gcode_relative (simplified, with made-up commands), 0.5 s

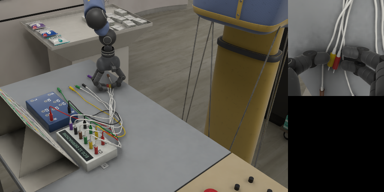R 460 -406 4, 0 0 -100, 89 -46 0, 21, tips 0 -23 158, 15 20 159, -15 21 159. Base. Camera 1382 607 836, -64 -55 -54, -67 75 3

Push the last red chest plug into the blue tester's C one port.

G91 G1 X-3.1 Y-3.5 Z60.2 A0.0 B0.0 C0.0 S23.2
M100 (thumb) 0.0 0.0 -1.2
M100 (index) 0.0 -1.0 -1.3
M100 (middle) 0.0 -0.4 -0.7
